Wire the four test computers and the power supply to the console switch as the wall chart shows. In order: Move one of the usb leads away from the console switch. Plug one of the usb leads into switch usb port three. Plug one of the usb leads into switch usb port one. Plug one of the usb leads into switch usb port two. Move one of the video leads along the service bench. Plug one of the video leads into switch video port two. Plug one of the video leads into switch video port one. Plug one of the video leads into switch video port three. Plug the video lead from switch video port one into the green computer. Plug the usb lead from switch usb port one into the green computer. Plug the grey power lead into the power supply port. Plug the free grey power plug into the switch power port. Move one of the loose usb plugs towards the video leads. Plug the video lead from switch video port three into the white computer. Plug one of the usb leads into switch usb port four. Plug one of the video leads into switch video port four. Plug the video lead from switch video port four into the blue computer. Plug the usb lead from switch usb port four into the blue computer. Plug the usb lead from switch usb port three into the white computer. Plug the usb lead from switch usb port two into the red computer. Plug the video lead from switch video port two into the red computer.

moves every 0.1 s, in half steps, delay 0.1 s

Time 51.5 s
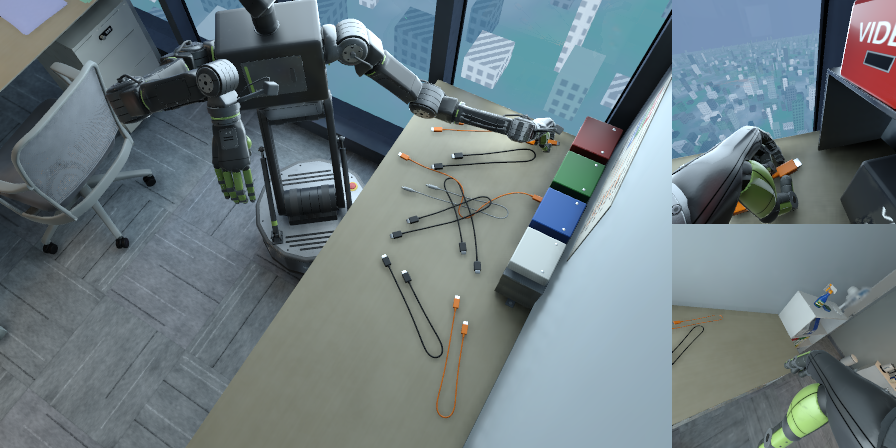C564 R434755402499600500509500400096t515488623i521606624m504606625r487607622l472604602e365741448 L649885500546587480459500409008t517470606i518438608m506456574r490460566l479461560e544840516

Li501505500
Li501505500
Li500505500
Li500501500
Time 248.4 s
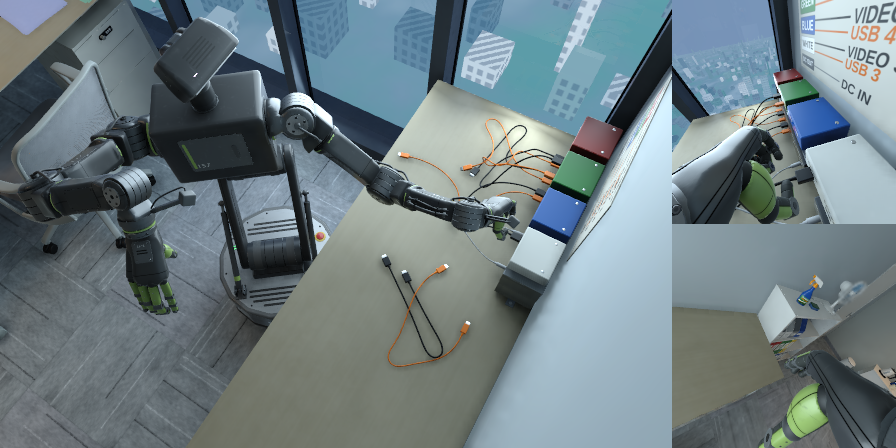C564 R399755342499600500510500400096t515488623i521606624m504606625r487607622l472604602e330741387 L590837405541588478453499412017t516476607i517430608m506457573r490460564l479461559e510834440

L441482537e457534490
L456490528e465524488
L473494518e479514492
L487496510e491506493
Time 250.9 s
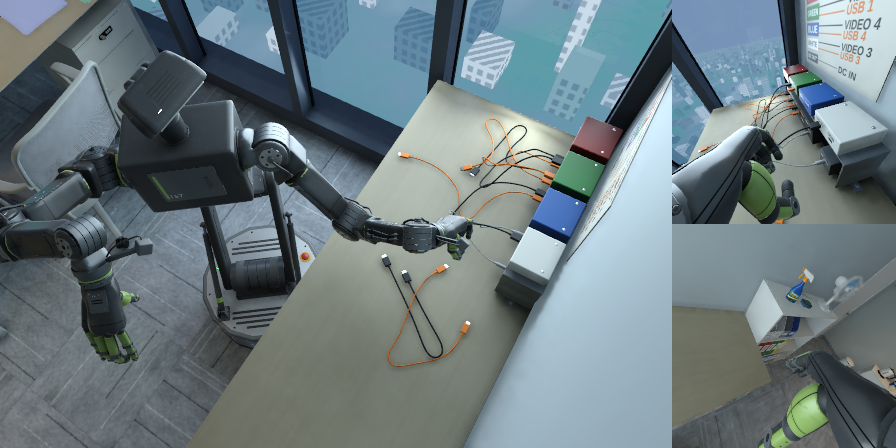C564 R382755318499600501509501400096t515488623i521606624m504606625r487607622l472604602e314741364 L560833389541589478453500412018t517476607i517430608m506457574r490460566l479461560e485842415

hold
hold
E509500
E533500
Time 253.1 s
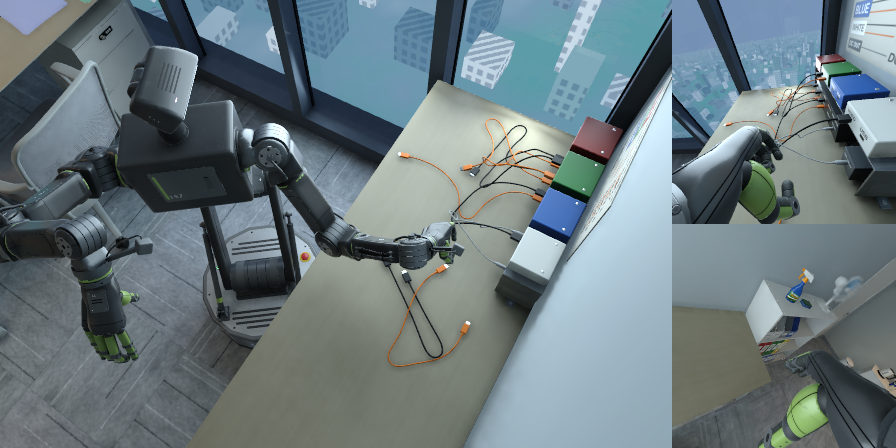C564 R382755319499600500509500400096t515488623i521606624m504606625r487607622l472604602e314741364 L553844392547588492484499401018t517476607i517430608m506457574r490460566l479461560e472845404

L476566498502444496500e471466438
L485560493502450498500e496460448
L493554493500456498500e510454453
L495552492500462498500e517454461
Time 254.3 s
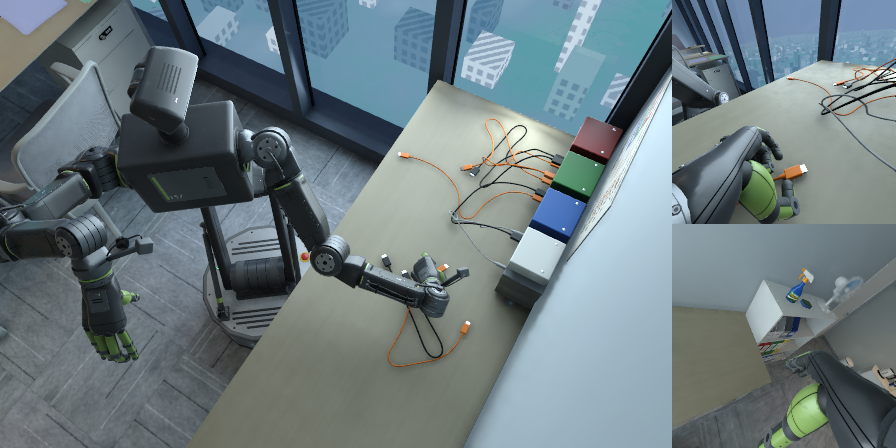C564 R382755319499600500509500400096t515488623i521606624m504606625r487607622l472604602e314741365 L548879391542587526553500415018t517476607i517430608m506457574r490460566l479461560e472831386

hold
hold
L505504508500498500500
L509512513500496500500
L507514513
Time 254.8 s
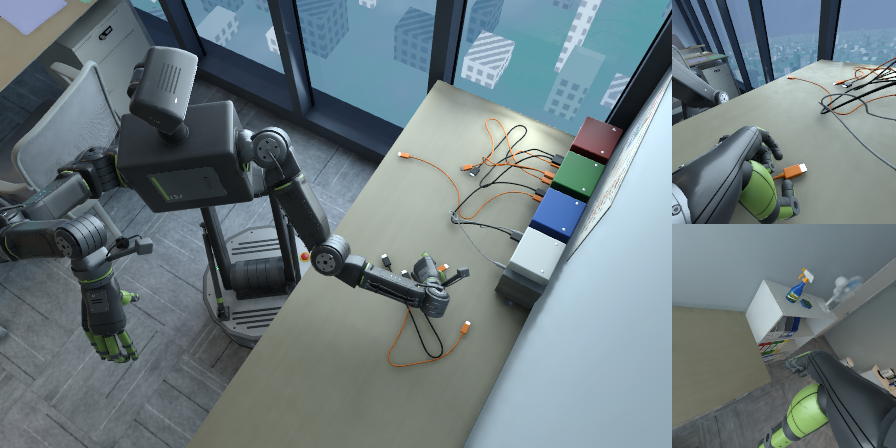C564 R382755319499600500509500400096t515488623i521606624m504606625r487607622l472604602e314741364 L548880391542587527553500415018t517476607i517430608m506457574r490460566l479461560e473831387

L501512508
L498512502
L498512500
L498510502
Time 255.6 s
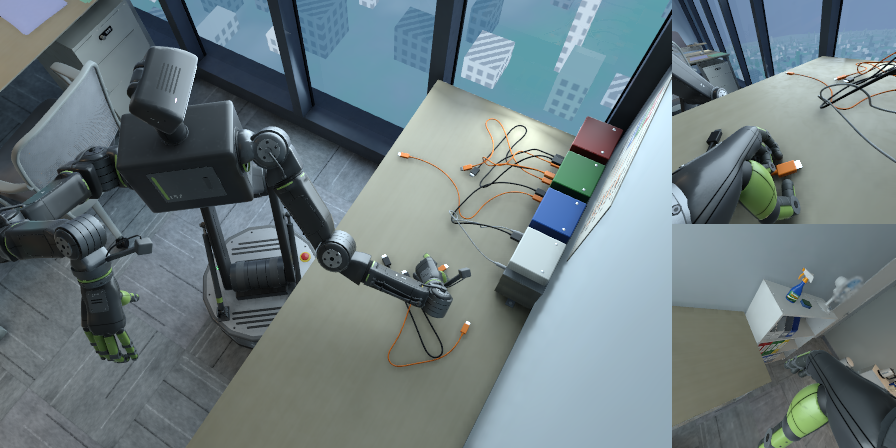C564 R382755319499600500509500400096t515488623i521606624m504606625r487607622l472604602e314741364 L550885393542587527554500416017t518476606i517430608m506457574r490460566l479461560e476831389

hold
Lt500495500i501505500
L496498504
L496494504
Li500505500
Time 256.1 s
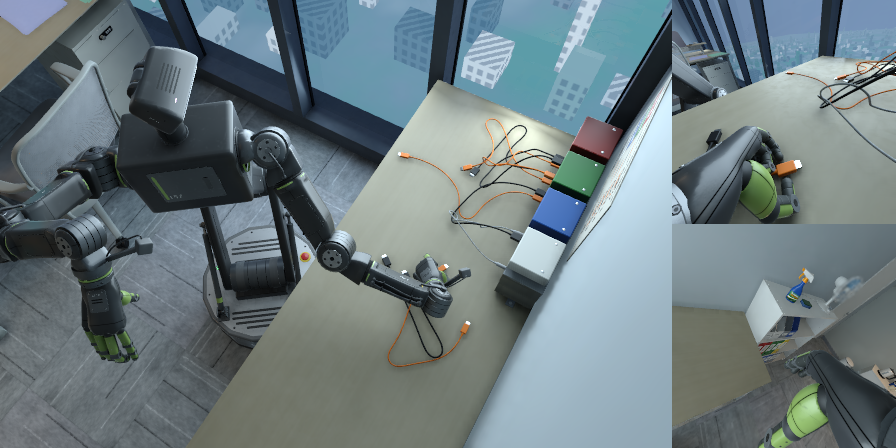C564 R382755319499600500509500400096t515488623i521606624m504606625r487607622l472604602e314741364 L550885393542587527554500416013t518473606i518433608m506457574r490460566l479461560e476831389

Li500505500
Lt499499500i500505500
Lt500497500i501505500
Lt500496500i501505500
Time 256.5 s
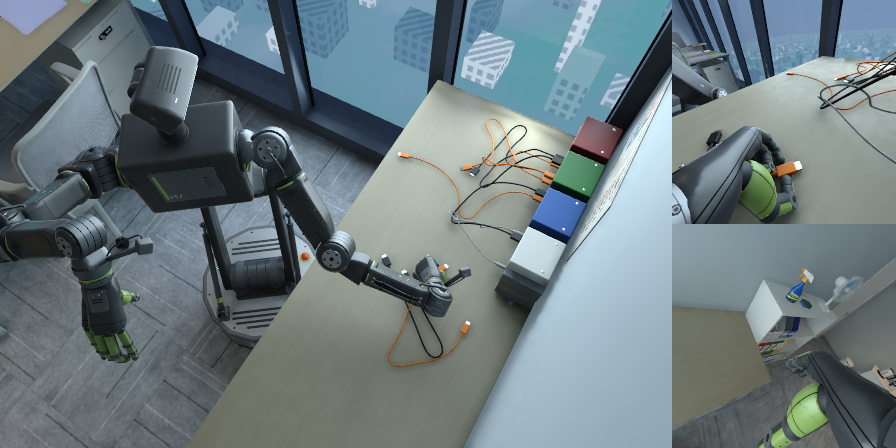C564 R382755319499600500509500400096t515488623i521606624m504606625r487607622l472604602e314741365 L550885393542587527554500416008t518470606i518438608m506457574r490460566l479461560e475831389

Lt500496500i501505500
Lt500500499i500501499
Lt500498498i500503497m500500499r500500498l500500498
Lt501495497i501506496m501500497r500500497l501500497
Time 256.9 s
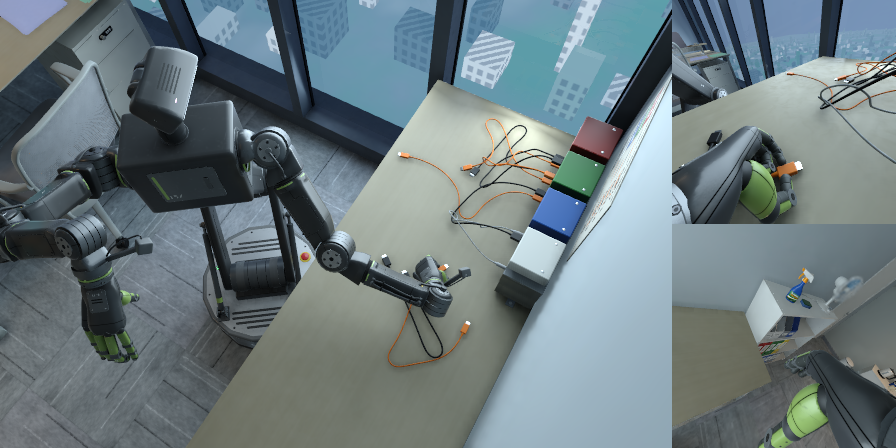C564 R382755319499600500509500400096t515488623i521606624m504606625r487607622l472604602e314741365 L550885393542587527554500416005t517468607i519441609m506457574r490460566l479461560e475831389

hold
Lt500495498i501507497m500500497r500500497l501499497
Lt500495498m500500497r500500497
Lt500493497i501509496m500500497l500500498
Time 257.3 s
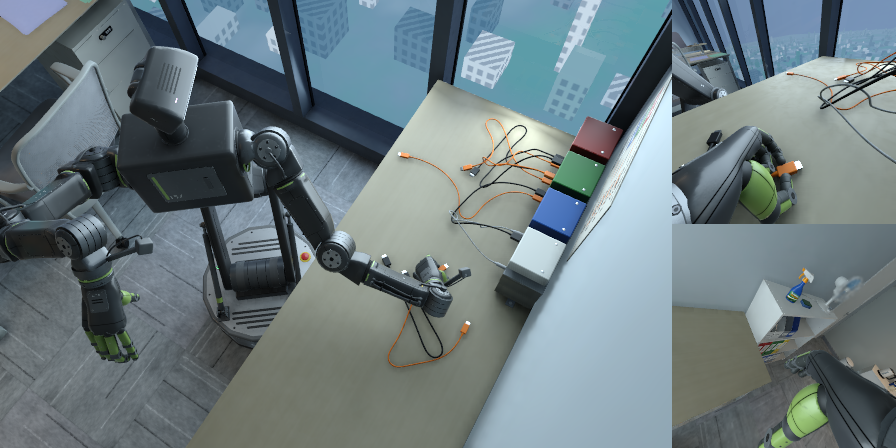C564 R382755319499600500509500400096t515488623i521606624m504606625r487607622l472604602e314741364 L550885393542587527554500416004t518468606i518441608m507457571r490460563l479461557e476831389

L496490502500502500500t501487493i503514492m500500497r500500497l500500498
L494482504500504500500t502483490i504518488m500500497l500500498
L493474507500508500500m500500497r500499497l500499498
L491470511500512500500t502482490i504519488m500500497l500499498
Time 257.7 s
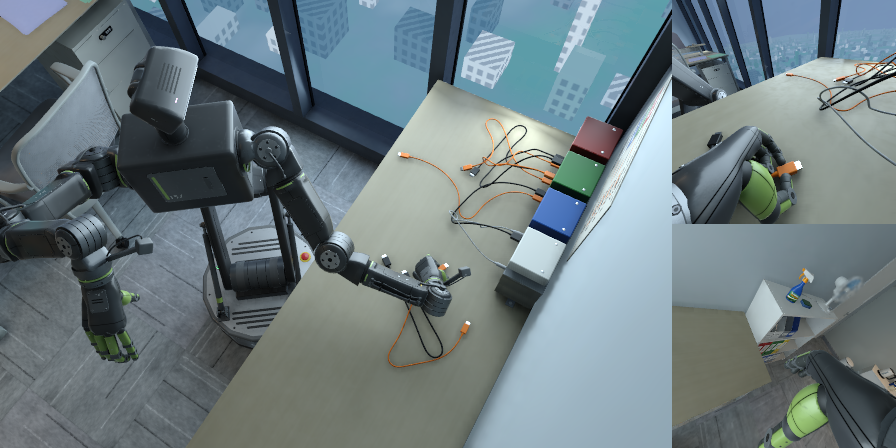C564 R382755319499600500509500400096t515488623i521606624m504606625r487607622l472604602e314741365 L549883393542587526553500415004t518467606i518441608m506457567r490460559l479460554e474832388

L487470513500518500500m500499498
L485470515500522500500m500499498r500499499l500499498
L483470517500524500500
L482470520500524500500
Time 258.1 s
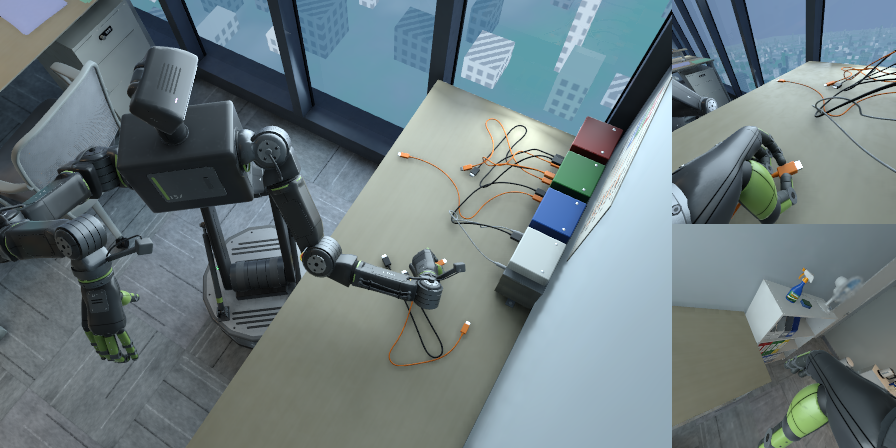C564 R382755319499600500509500400096t515488623i521606624m504606625r487607622l472604602e314741365 L547877395545587520542500409004t518467607i519441609m506456564r490459557l478459552e464837388

L480470522500524500500t501481489m500499499r499499499
L480468522500526500500
L476466526502526500500
L474464528502526498500
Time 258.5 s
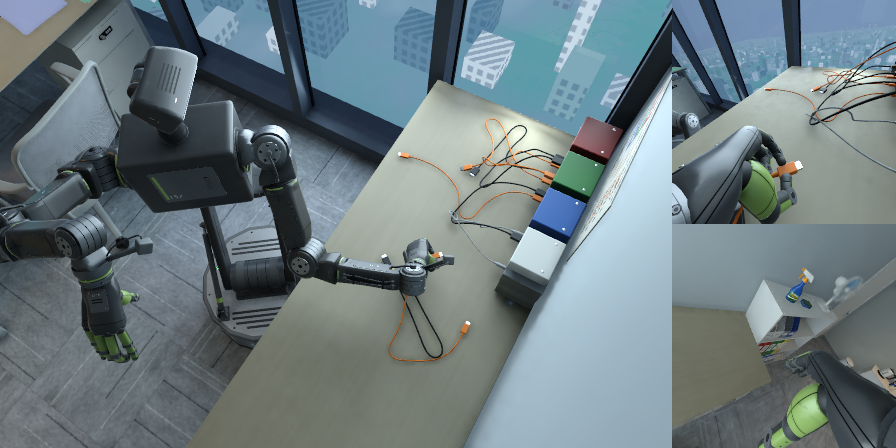C564 R382755319499600500509500400096t515488623i521606624m504606625r487607622l472604602e314741364 L543871399548587511524499403004t518467607i519441609m506455563r490458556l478459551e453842390

L474462530500528498500
L473462532500528500500e465532539
L473464532500528500500e476538554
L474466530500526500500e482534556
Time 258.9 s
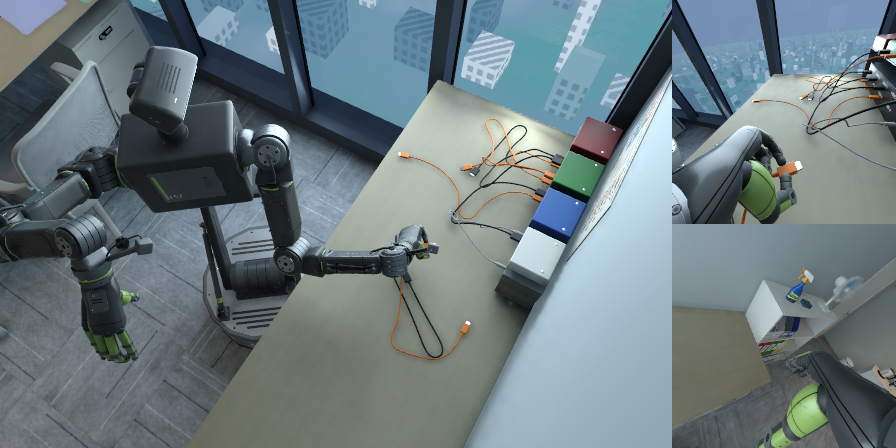C564 R382755319499600500509500400096t515488623i521606624m504606625r487607622l472604602e314741364 L538864405550587501503499400004t518467607i519441609m506455562r490458556l478459551e444848395

L482474522500520500500e491524543
L489484513500512500500e498516528
L495492506e501508516
L496494502500502500500
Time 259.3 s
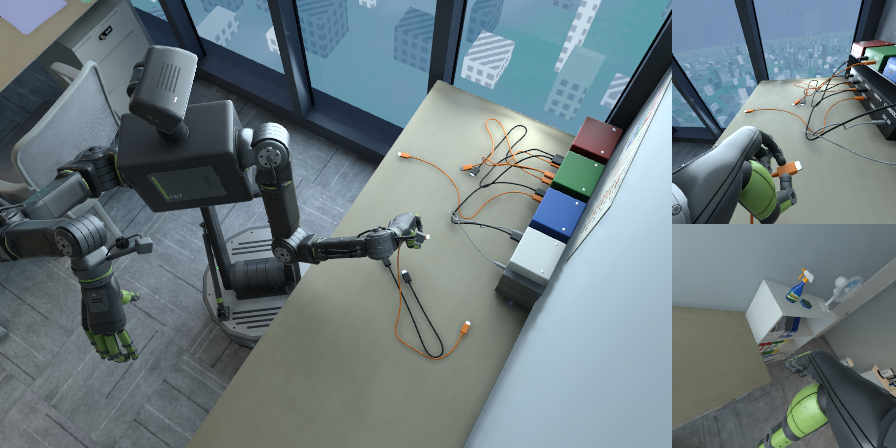C564 R382755319499600500509500400096t515488623i521606624m504606625r487607622l472604602e314741364 L534859409550587493488500401004t518467607i519441609m506455562r489458556l478459551e441854405

L498496502
hold
hold
hold
B498502500
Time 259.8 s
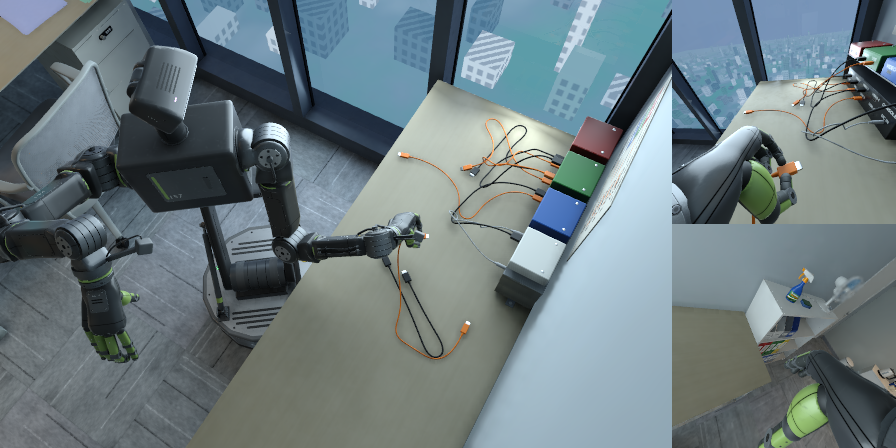C564 R382755319499600500509500400096t515488623i521606624m504606625r487607622l472604602e314741364 L534858409549587493487500401004t518467607i519441609m506455562r489458556l478459551e442854406

B490508500
B478517500
B468526499
B460533499
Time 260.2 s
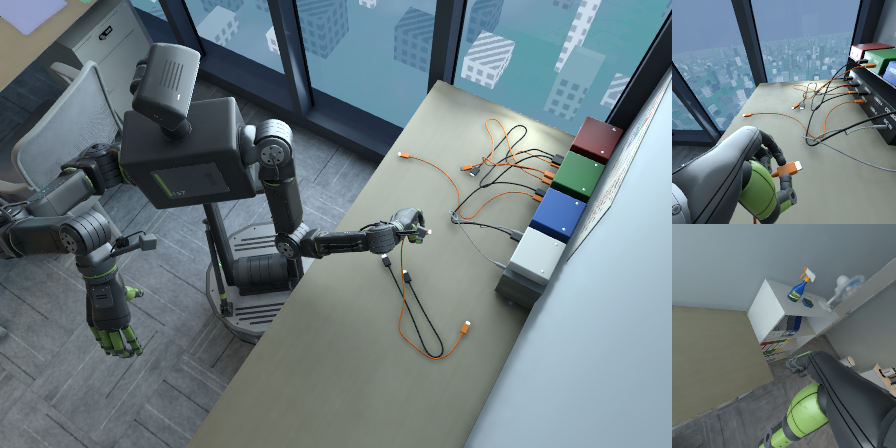C564 R385756323500600501509501400096t515488623i521606624m504606625r487607622l472604602e317740369 L537858414550586494487500401004t518467607i519441609m506455562r489458556l478459551e445854411

B455536500
B453538500
B455536499
B460532499
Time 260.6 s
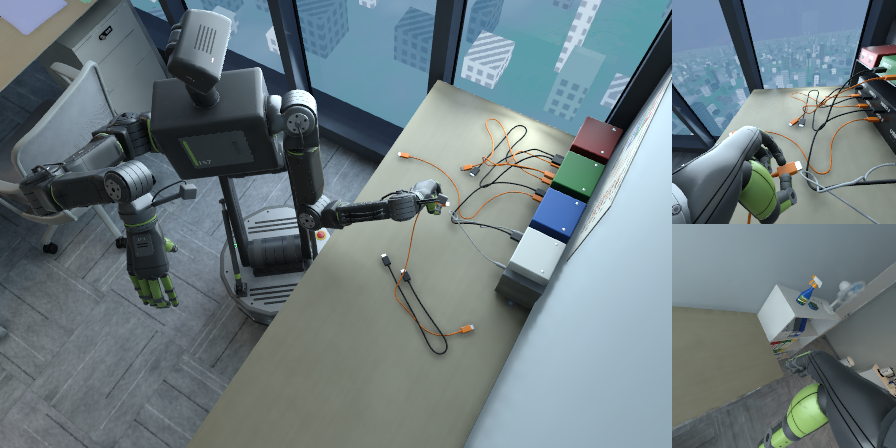C564 R400754347499600500509500400096t515488623i521606624m504606625r487607622l472604602e330740389 L552858437549587493487499401004t518467607i519441609m506455562r490458556l478459551e458855431

B467526500
B476519500
B488510500
hold
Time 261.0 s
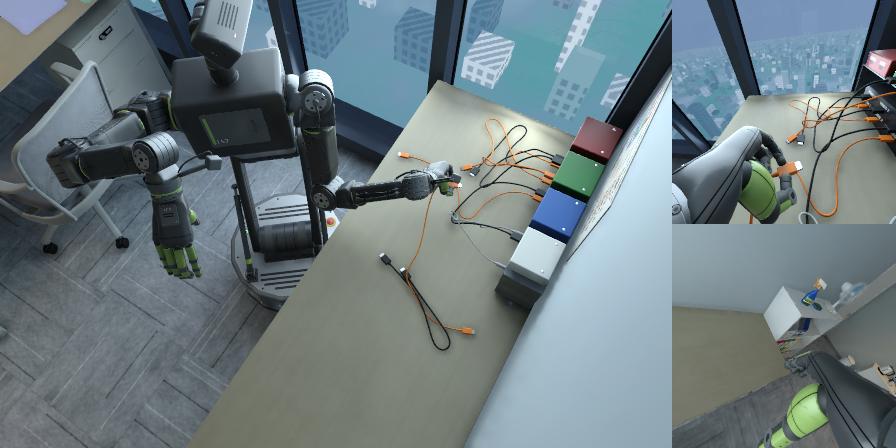C564 R409755361499600500509500400096t515488623i521606624m504606625r487607622l472604602e340741405 L561858451549587492486499401004t518467607i519441609m506455562r490458556l478459551e468854446

hold
hold
hold
hold
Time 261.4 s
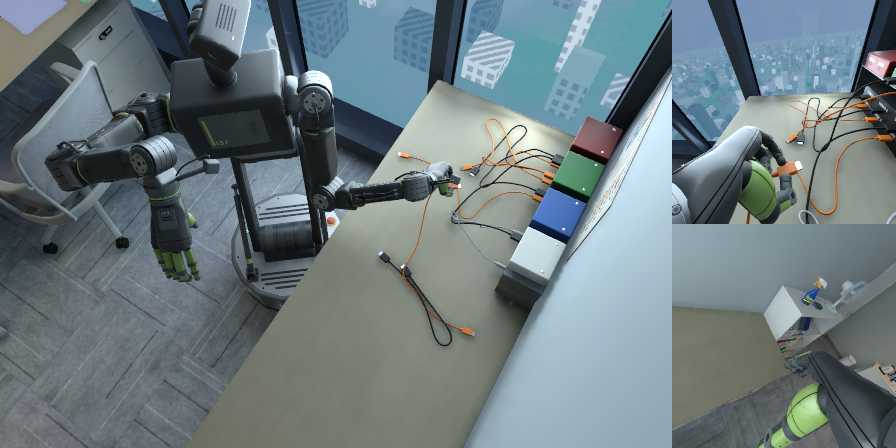C564 R408756358500600501509501400096t515488623i521606624m504606625r487607622l472604602e341741406 L560858449550587493486500401004t518467607i519441609m506455562r490458556l478459551e468854447

hold
hold
hold
hold
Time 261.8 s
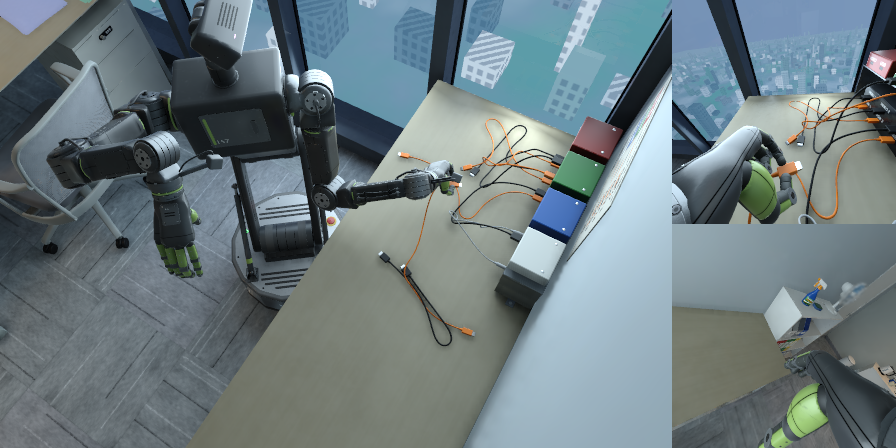C564 R409755360499600500509500400096t515488623i521606624m504606625r487607622l472604602e341740406 L561858450549587493486500401004t518467607i519441609m506455562r489458556l478459551e469854447

hold
hold
L502496504
L514492503500506500500e521504512
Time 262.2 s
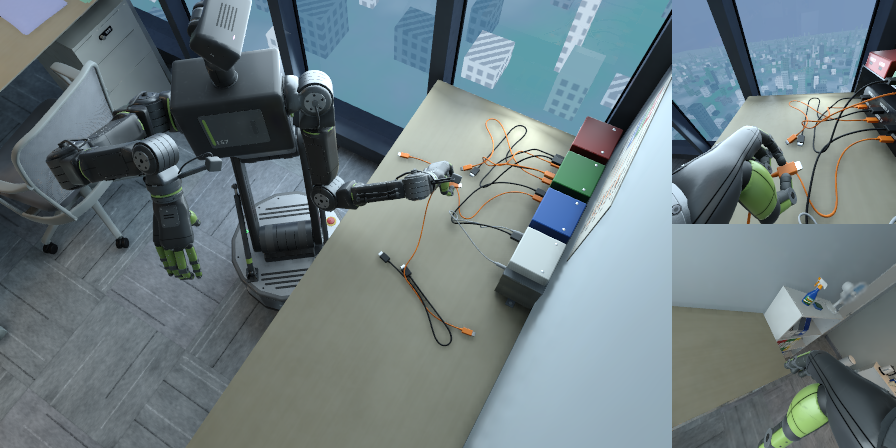C564 R409755360499600500509500400096t515488623i521606624m504606625r487607622l472604602e341741406 L561858450549587493486500401004t518467607i519441609m506455562r489458556l478459551e469854447

L534484497500512500500e544508524
L566478492500522500500e568500520
L591480488498530500500e577492512
L603510489498534500500
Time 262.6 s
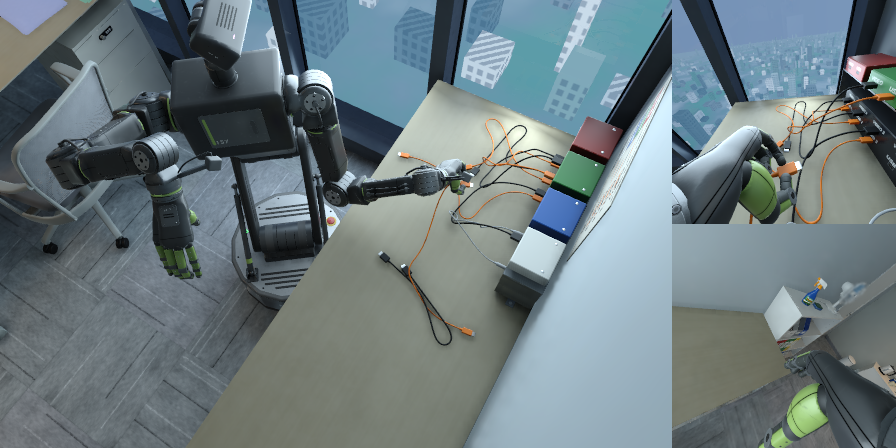C564 R409755360499600500509500400096t515488623i521606624m504606625r487607622l472604602e341741406 L571855448548587487475500403004t518467607i519441609m506455562r489458556l478459551e477855450

L601544487500534500500
L591570488500530500500
L579576487498526500500
L567568484498518498500
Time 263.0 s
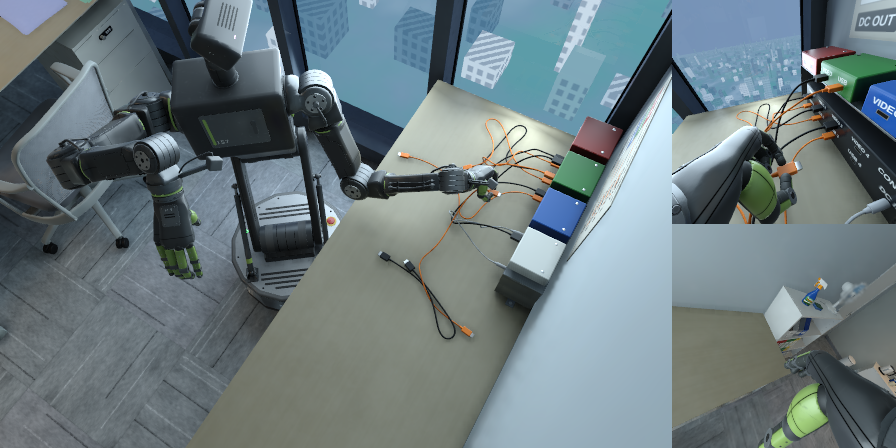C564 R409755360499600500509500400096t515488623i521606624m504606625r487607622l472604602e341741406 L593866444543587477453500412004t518467607i519441609m506455562r489458556l478459551e490854455

L553550481498510498500
L535530483498506498500
L519512488
L508504495
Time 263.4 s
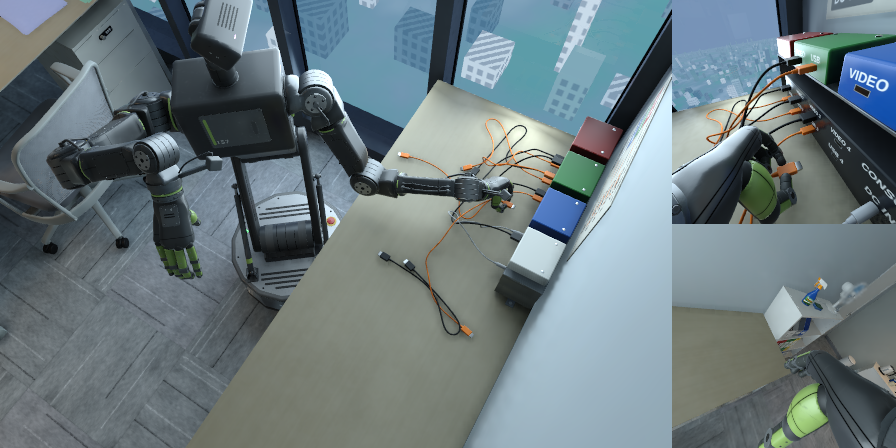C564 R409755360499600500509500400096t515488623i521606624m504606625r487607622l472604602e341741406 L603876440542587473447500415004t518467607i519441609m506455562r489458556l478459551e497852457

L502498500500500500500
hold
hold
hold
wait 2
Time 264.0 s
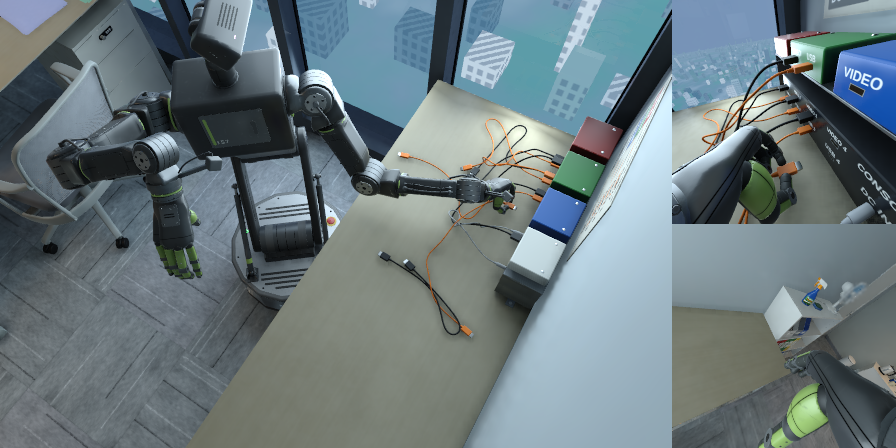C564 R409755360499600500509500400096t515488623i521606624m504606625r487607622l472604602e341741406 L604876440542587473447500416004t518467607i519441609m506455562r489458556l478459551e499851456

L511502493502498498500
L525508484
L532506479502498498500
L531504481502498498500
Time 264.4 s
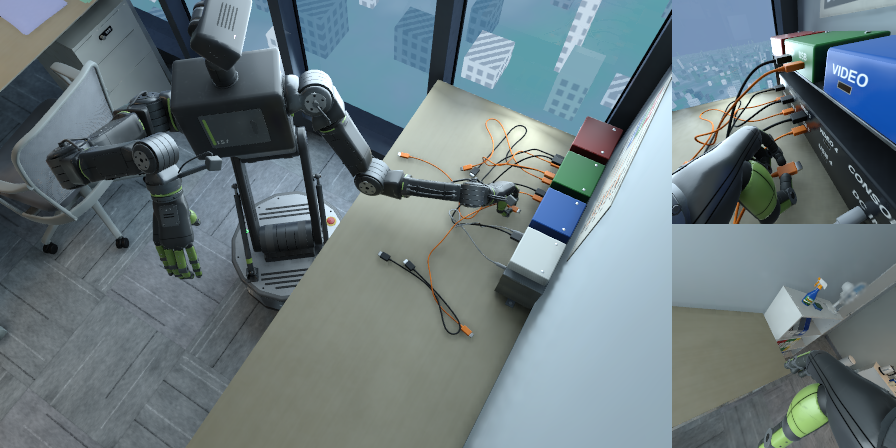C564 R409755360499600500509500400096t515488623i521606624m504606625r487607622l472604602e341741406 L608877437543587475447501415004t518467607i519441609m506455562r489458556l478459551e501849455

L525500486
L517498489500500498500
L511496493
L508496495
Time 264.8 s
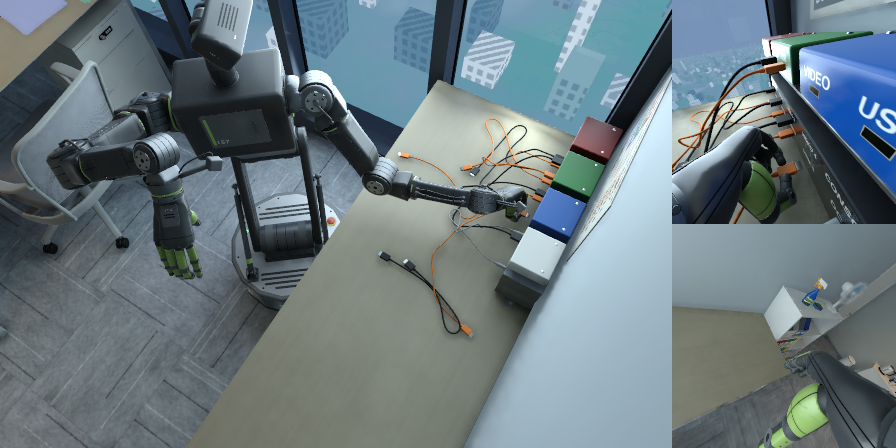C564 R409755360499600500509500400096t515488623i521606624m504606625r487607622l472604602e341741406 L614878434544586476448503414004t518467607i519441609m506455562r489458556l478459551e507845453

L504496498
L502496500
hold
hold
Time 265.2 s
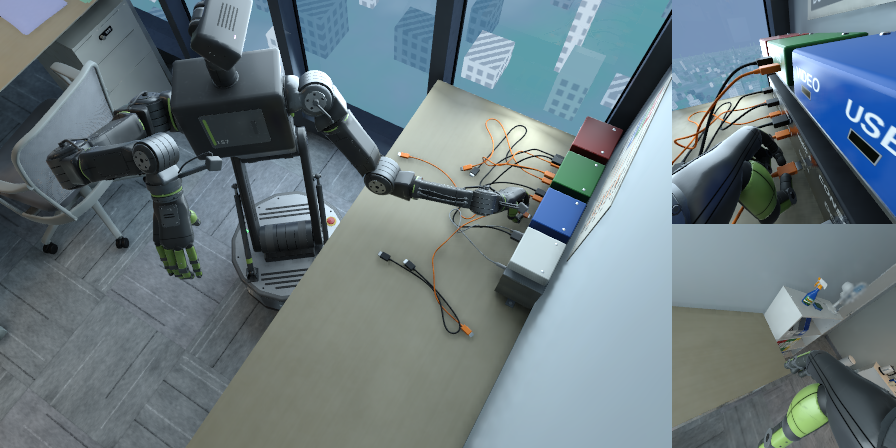C564 R409755360499600500509500400096t515488623i521606624m504606625r487607622l472604602e341741406 L615878433544586476448503414004t518467607i519441609m506455562r489458556l478459551e508844453

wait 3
L498498500
L500496498500500502500
L502494498
L504496498
L504496500
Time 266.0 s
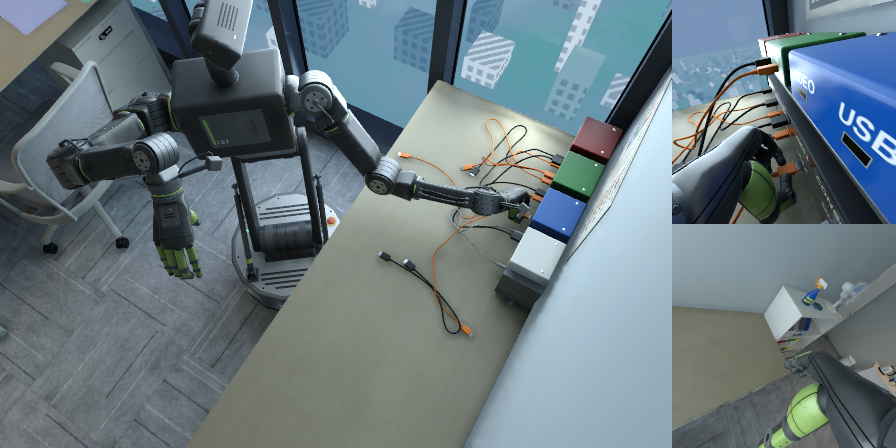C564 R409755360499600500509500400096t515488623i521606624m504606625r487607622l472604602e341741406 L615878433544587476448502414004t518467607i519441609m506455562r489458556l478459551e509843452

L504496500
hold
hold
R498498502
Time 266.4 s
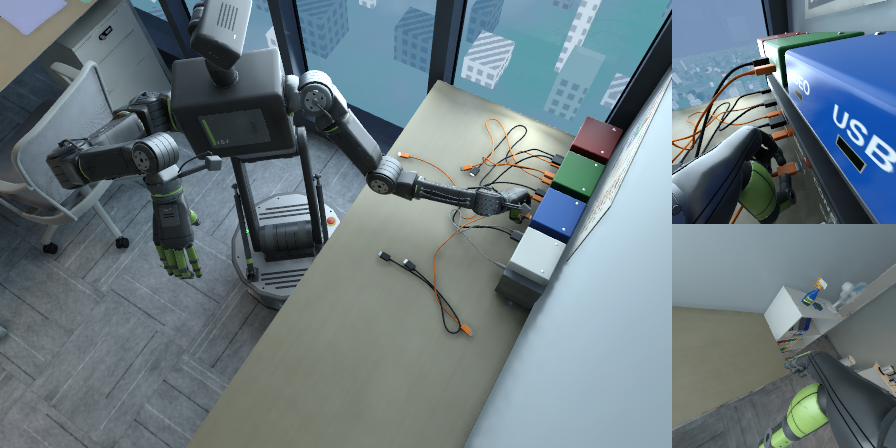C564 R409755360499600500509500400096t515488623i521606624m504606625r487607622l472604602e341741406 L616878433544587476448502414004t517467607i518441609m506455562r489458556l478459551e510842452

hold
Lt502479487i504522484r500499499
L500496498500496498500t503476485i505524482
L502496496500490498500t503476484
L503496494500490498500i505524481
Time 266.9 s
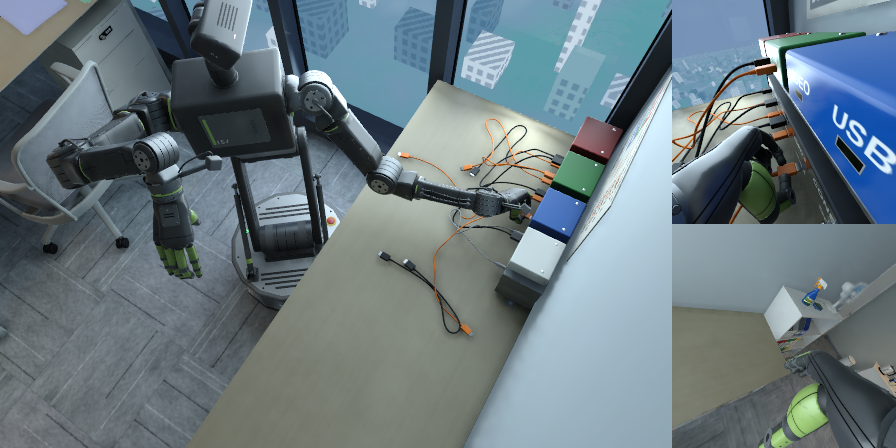C564 R409755360499600500509500400096t515488623i521606624m504606625r487607622l472604602e341741406 L616878433545587477450502413004t517467607i519441609m506455562r490457556l478458551e510842452

L505494492498490498500
L507496489498490500500
L511496487500490500500
L513494487500492498500
